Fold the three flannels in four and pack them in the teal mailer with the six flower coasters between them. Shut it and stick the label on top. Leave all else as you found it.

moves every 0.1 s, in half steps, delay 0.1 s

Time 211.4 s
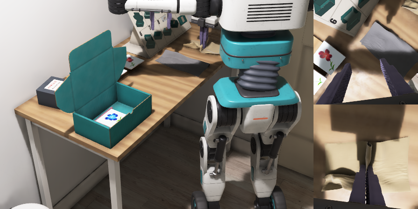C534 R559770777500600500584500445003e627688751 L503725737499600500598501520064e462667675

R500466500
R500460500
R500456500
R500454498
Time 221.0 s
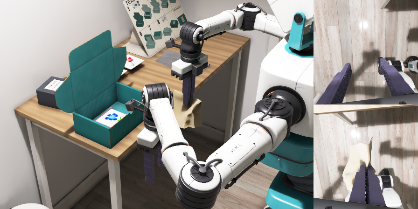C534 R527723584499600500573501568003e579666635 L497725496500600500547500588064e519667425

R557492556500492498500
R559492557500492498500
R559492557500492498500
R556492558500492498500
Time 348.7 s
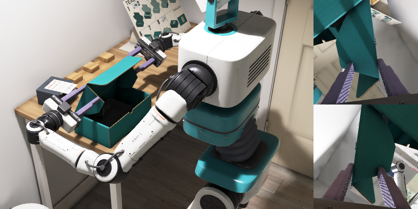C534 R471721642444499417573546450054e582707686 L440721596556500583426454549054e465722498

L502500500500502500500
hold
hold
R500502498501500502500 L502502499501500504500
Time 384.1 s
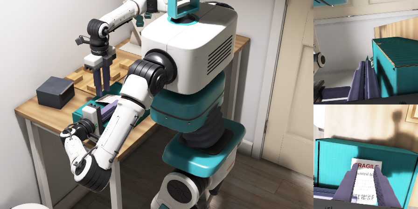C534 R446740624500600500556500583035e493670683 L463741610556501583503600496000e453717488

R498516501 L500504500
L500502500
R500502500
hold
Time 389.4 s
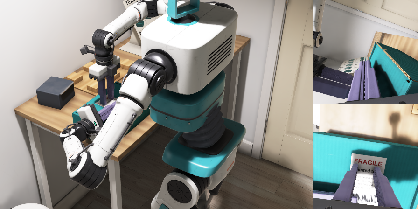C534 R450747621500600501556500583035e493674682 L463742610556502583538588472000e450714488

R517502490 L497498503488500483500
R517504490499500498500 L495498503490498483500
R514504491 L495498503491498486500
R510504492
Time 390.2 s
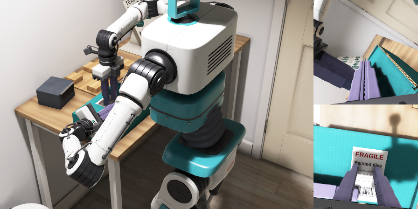C534 R454747619500600500556500583035e493673683 L462741610557502582552577463000e448713489

R505510497
R505512497
R504514499
R504516499
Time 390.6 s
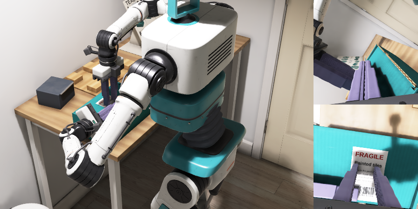C534 R454747619500600500556500583035e493674683 L463742610557502582552577463000e448713489

R500500500500500500500 L500500500500500500500
hold
R500500498
hold
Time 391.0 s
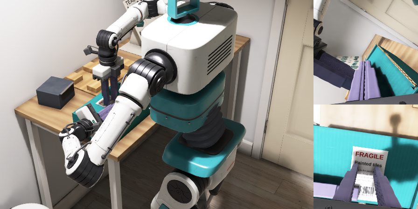C534 R454747619500600500556500583035e493674683 L462742610557503582552577462000e448713489

hold
R500500500
R502500500 L500498500500500500510
L498496501500500500509
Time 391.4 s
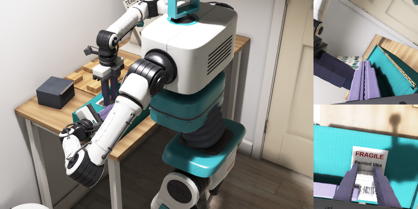C534 R454747619499600500556500583035e493674683 L463742610557502582552577462000e448713489

hold
hold
L497498497
L494498488
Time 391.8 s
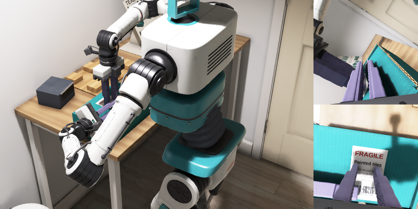C534 R454747619500600500556500583035e494673683 L462741610557502582552577462009e448713489

L488500481
L485500476
L482500473502500500500
L478500470505500505500
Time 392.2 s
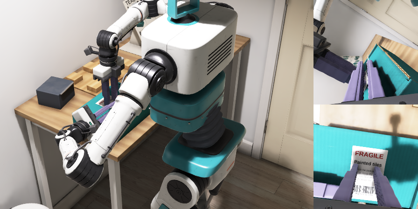C534 R454747619500600500556500583035e494674683 L460741606557502582552577462009e448711487

L476498470508500510500
L476498472514500518500
L473500473517500522500
L472498471519500525500
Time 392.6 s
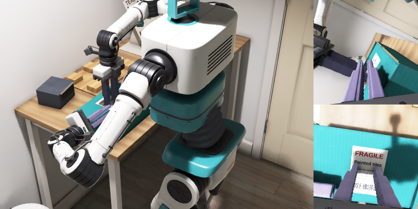C534 R454747619500600500556500583035e494674683 L454741600556502583543585469009e448708484

L472496471520500527500
L472498471521500525500
L472500471519500525504
L469502472519500525500
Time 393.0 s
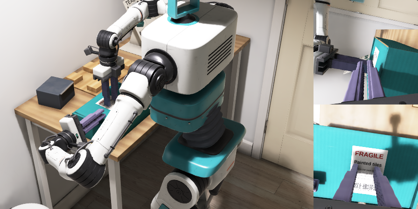C534 R454747619500600500556500583035e494674683 L448740593556500583525595483009e450707482

L469504472517500524509
L469508472515500522500
L473508475514500520520
L478508481511500515500
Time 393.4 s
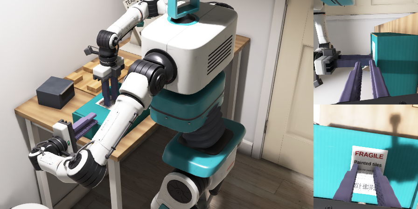C534 R454747619500600500556500583035e494674683 L441742586556500583506600496037e450708482

L483508486508500510521
L488508489504500507500
L493504494
L497502497
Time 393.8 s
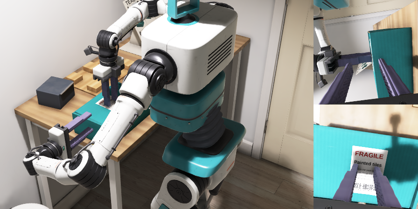C534 R454747619500600500556500583035e494674683 L438743584556500583500600500058e450709483

L498500500500500500500
L500500500
hold
R497500503500498498500
R490500510
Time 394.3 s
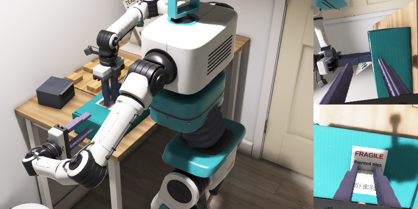C534 R454747619500600500556500583035e494674683 L438743584556500583500600500058e450709483

R484500515
R482500516498500500500
R487500513
hold
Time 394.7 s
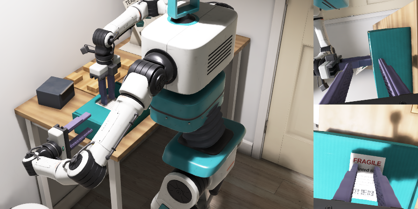C534 R451747622501600500556500583035e494674683 L438743584556500583500600500058e450709483

R498500500
hold
R500500500
R500502500
R500504500
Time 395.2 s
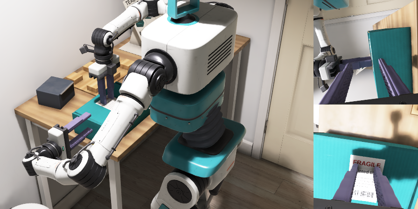C534 R450747622501600500556500583035e494674683 L438743584556500583500600500058e450709483

R500506500
R500506500
R500508500
R500510500
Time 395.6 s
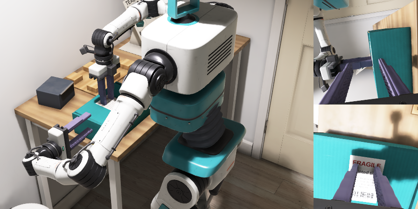C534 R450748622501600500556500583035e494674683 L438743584556500583500600500058e450709483

R500500500
hold
hold
hold
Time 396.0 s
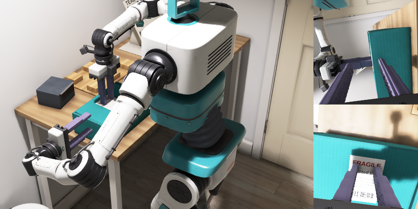C534 R450748623501600500556500583034e494674683 L438743584556500583500600500058e450709483

hold
hold
R505500497
R512500493
R517500490
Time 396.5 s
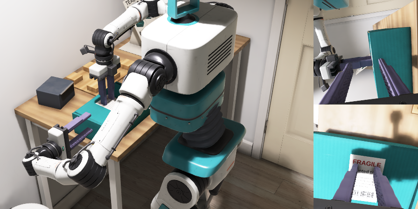C534 R451748622501600500556500583035e494674683 L438743584556500583500600500058e450709483

R517498490
R517498490
R514500493
R507500496
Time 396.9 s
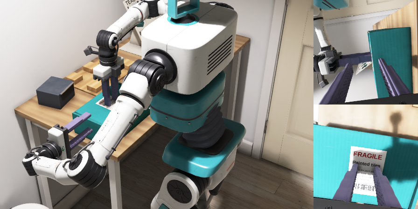C534 R455748620500600500556500583035e494674684 L438743584556500583500600500058e450709483

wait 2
R500500500
hold
R500504500501500502500
R500506500
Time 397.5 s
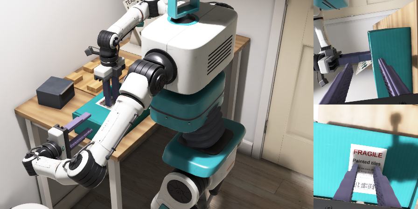C534 R455748619501600500556500583035e494674683 L438743584556500583500600500058e450709483

R500506500500500500500
R500508500
R500510500
R500500500
hold
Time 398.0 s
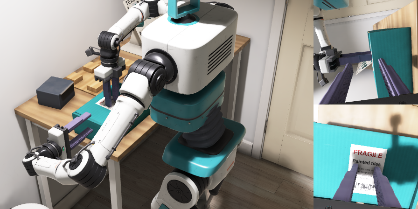C534 R455748619500600500556500583035e494674683 L438743584556500583500600500058e450709483

hold
hold
hold
hold
R507500496
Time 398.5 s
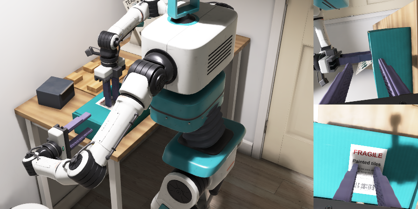C534 R455748619500600500556500583035e494674683 L438743584556500583500600500058e450709483

R512500491
R517500490
R517500488
R517498488500502500500
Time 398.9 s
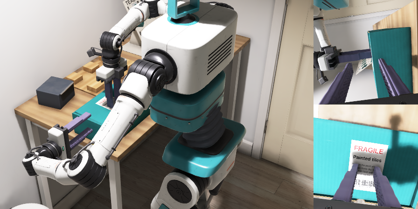C534 R457748618500600500556500583035e494674683 L438743584556500583500600500058e450709483

R514498491
R507500496
hold
hold
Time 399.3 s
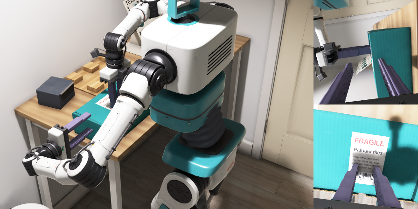C534 R460748616500600500556500583035e494674683 L438743584556500583500600500058e450709483

hold
hold
R500504500
R500506500
R500508500
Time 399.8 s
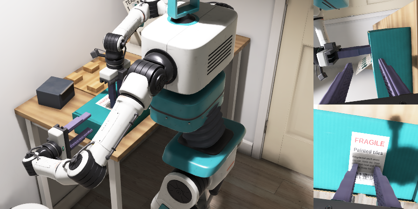C534 R460748616500600500556500583035e494675683 L438743584556500583500600500058e450709483

R500510500
R500500500
hold
hold
